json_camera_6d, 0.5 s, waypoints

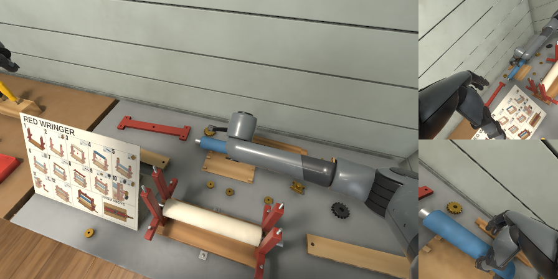R 107 7 766, 0 64 77, 30 -73 61, 65, tips 17 6 124, 27 87 125, 6 87 124, -16 88 121. L -350 -84 280, 1 63 78, -57 64 -52, 96, tips 17 13 122, 29 -106 123, 6 -107 125, -18 -107 121. Base. Head 0 50. Camera 687, 0 -64 -77
{"right": {"position": [0.107, 0.007, 0.766], "rotation": [-0.952, -0.232, 0.198, 0.305, -0.733, 0.608], "gripper": 0.065, "thumb": [0.017, 0.006, 0.124], "index": [0.027, 0.087, 0.125], "middle": [0.006, 0.087, 0.124], "ring": [-0.016, 0.088, 0.121]}, "left": {"position": [-0.350, -0.084, 0.280], "rotation": [0.822, 0.439, -0.364, -0.570, 0.640, -0.516], "gripper": 0.096, "thumb": [0.017, 0.013, 0.122], "index": [0.029, -0.106, 0.123], "middle": [0.006, -0.107, 0.125], "ring": [-0.018, -0.107, 0.121]}, "base": [0.000, 0.000, 0.000], "head": [-0.002, 0.881]}

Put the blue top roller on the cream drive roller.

{"right": {"position": [0.099, 0.045, 0.819], "rotation": [-0.955, -0.225, 0.194, 0.297, -0.735, 0.610], "gripper": 0.065, "thumb": [0.017, 0.007, 0.124], "index": [0.027, 0.087, 0.124], "middle": [0.006, 0.087, 0.124], "ring": [-0.016, 0.087, 0.121]}, "left": {"position": [-0.350, -0.084, 0.280], "rotation": [0.822, 0.439, -0.364, -0.570, 0.640, -0.516], "gripper": 0.096, "thumb": [0.017, 0.013, 0.122], "index": [0.029, -0.106, 0.123], "middle": [0.006, -0.107, 0.125], "ring": [-0.018, -0.107, 0.121]}, "base": [0.000, 0.000, 0.000], "head": [-0.001, 0.881]}
